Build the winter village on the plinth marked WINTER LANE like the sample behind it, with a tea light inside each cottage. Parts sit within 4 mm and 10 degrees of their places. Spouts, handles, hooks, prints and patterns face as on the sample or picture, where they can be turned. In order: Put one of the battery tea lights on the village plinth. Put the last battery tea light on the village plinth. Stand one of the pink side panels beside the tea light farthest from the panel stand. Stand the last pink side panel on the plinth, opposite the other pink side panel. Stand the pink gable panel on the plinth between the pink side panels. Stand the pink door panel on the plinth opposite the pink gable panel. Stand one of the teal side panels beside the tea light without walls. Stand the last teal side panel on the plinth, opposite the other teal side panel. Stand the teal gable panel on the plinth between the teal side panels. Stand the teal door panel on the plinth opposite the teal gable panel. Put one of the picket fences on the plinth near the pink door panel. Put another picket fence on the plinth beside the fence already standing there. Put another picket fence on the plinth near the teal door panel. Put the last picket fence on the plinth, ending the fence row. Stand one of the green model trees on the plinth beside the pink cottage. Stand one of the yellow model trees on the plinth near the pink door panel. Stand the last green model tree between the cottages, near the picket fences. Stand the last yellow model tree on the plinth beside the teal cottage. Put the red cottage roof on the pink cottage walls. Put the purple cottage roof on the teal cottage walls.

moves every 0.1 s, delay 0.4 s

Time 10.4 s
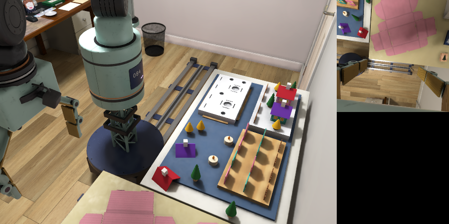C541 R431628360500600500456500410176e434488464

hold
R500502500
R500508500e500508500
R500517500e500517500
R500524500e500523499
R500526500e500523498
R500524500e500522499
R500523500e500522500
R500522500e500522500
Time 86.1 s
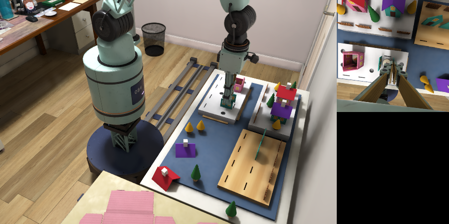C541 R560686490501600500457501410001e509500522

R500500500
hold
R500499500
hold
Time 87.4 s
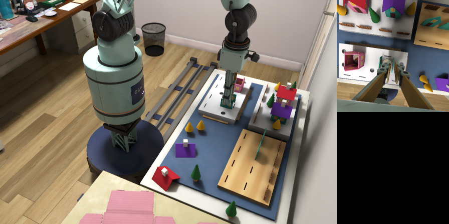C541 R560684490500600500457500410013e508499523

R514496451500466500500
R515501447499463500500
R515501446499463500500
R515501446499464500500
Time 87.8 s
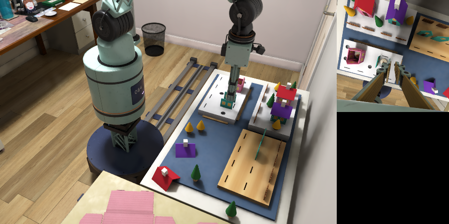C541 R563674480500600500479500402016e503497521

R515501446498463499500
R516501446498463499500
R515501448498464499500
R514502451498466499500
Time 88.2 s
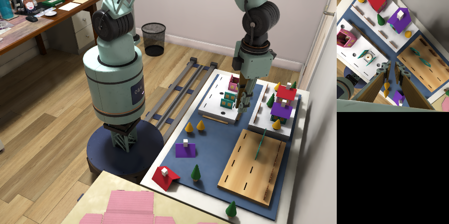C541 R568673462500600501524502403016e506502511

R511501461498473499500
R508502471498481499500
R505504484498489499500
R502504493497495499500
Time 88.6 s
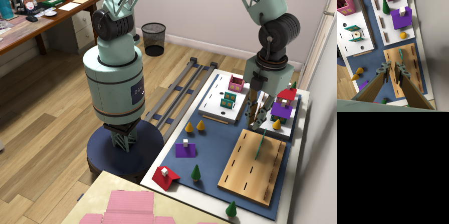C541 R575673440499600502570502429016e511511499

R501503498
hold
hold
hold
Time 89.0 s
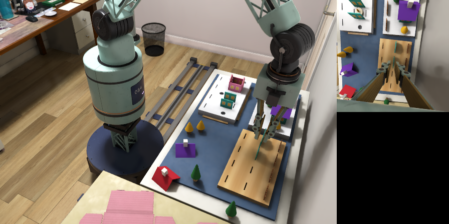C541 R578674427499600502588502453016e513517491

R500503501
R500507500
R500511500
R500513500
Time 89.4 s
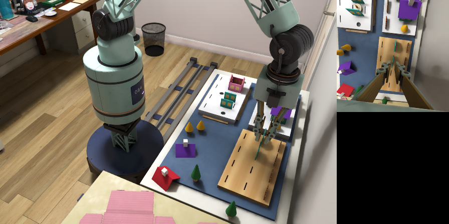C541 R579675427500600500589500454016e514517492

R500515501
R500515500
R500512500
R500508500500500500484
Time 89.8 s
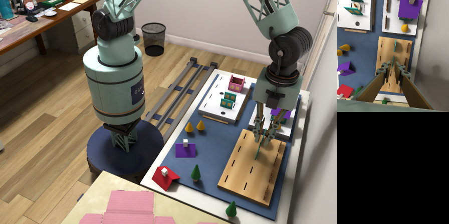C541 R579677427500600500589500454016e514518491

R500504500
R500503500
hold
hold
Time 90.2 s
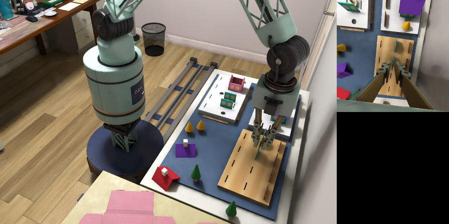C541 R579683427500600500589500454016e516520489

hold
hold
hold
R500494500
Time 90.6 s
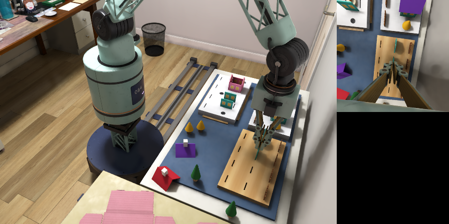C541 R579684427500600500589500454002e517521489

R500488501
R499479504
R499474509
R497472520
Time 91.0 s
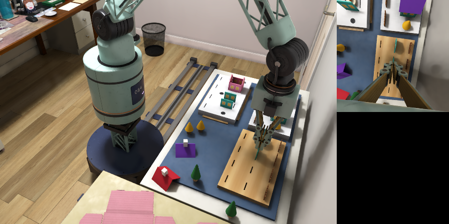C541 R579684427500600500589500454001e517521489

R496476532501499500500
R494484546
R493492555
R492498564501499501500
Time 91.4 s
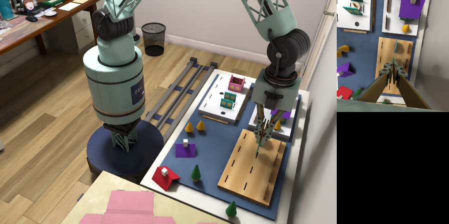C541 R578675429500600499589500454001e513514495

R492500568
R491501569502499501500
R491503567
R492507560503499501500
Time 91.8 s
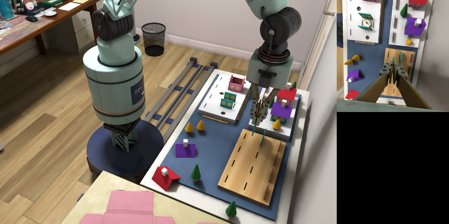C541 R576670446501600499589499455001e509507505

R493511552
R495514538
R496513527
R499511514
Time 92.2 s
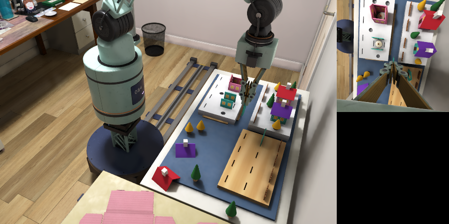C541 R571671477500600498590499456001e506498524

R500508506
R500505500
R500502499
hold
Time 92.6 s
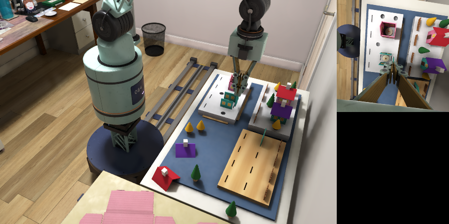C541 R569675491500600499590500456001e507497528

hold
R499501501
R498503501
R498504501
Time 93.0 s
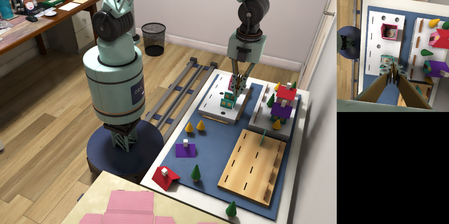C541 R569677492500600500590501456001e509498527

R499504500
R500505500
R500505500
R500506500
